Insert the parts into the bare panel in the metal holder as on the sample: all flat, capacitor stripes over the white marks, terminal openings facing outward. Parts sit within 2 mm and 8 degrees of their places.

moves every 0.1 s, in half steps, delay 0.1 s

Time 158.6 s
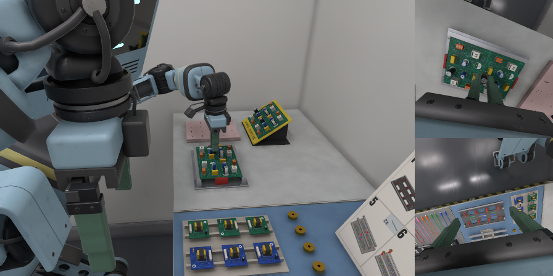C528 R477560310500600500491500600110e418541276 L508627464500600501485499599015e462584525

L498518488
L501510496
hold
hold
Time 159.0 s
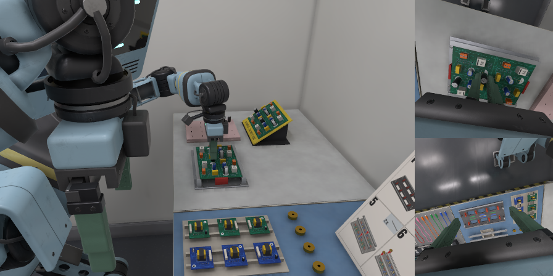C528 R477560311500600500491500600110e418541276 L507631460500600500492500600015e464586524

hold
L500504500
L500510500
L500510500
L500508500
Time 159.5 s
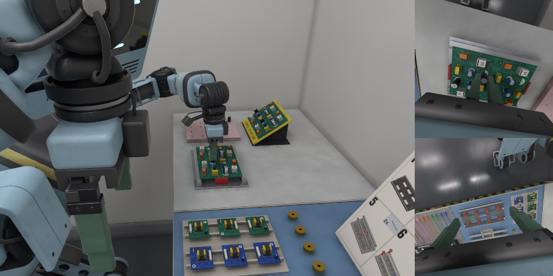C528 R477560311500600500491500600110e418541276 L507632460500600500492500600015e464586524

L501504502
L499504504
hold
L499502503502500499500
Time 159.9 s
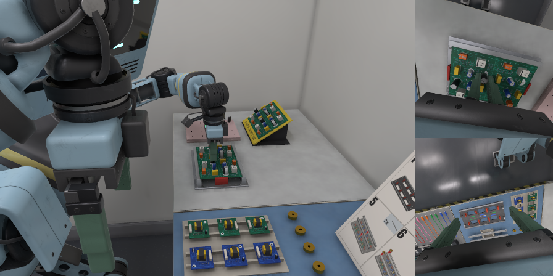C528 R477560310500600500491500600110e418541276 L507632460500600499492501600015e463587524

L499500498
L499500496
L501504497
L500506500
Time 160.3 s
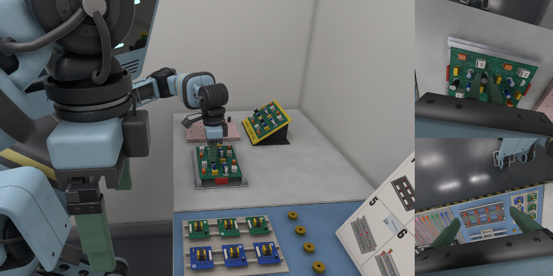C528 R477560311500600500491500600110e418541276 L507633460500600500492500600015e464587524

L501506502
hold
hold
L500502500
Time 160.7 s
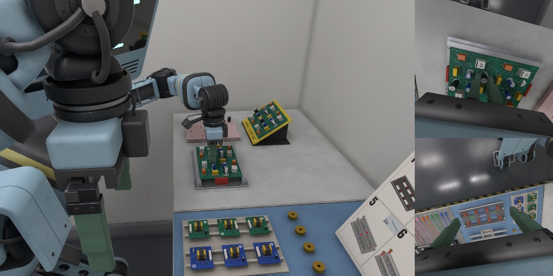C528 R477560310500600500491500600110e418541276 L507634460500600500492500600015e464587524

L500502500500500500514
L500502500500500500507
hold
hold
L500498500
